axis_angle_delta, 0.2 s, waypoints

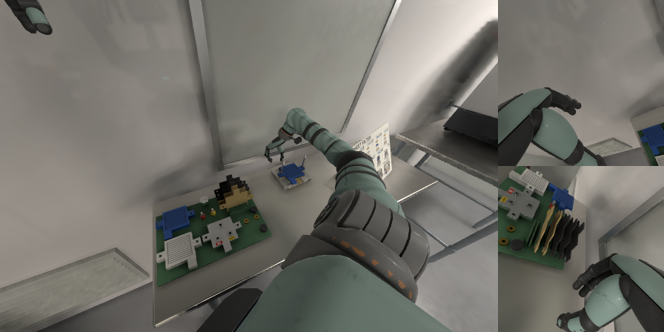R 383 -575 204, -18 -6 -98, 77 61 -18, 34, tips 13 10 105, 17 58 106, 3 57 105. L 424 -76 688, 0 0 -100, -100 0 0, 81, tips 13 10 103, 18 -89 104, 3 -90 105. Base. Head -46 41. Camera 52 -64 692, 52 -54 -66, -72 -70 0

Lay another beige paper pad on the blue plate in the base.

right position: 0.8 3.7 0.0; rotation: 0.06 0.23 0.97 16.0; gripper: 2.1; thumb: 0.0 1.1 0.0; index: 0.0 -0.4 0.0; middle: 0.0 -0.3 0.0
left position: 0.0 0.0 0.0; rotation: -1.00 0.03 -0.07 0.1
base: 0.0 0.0 0.0
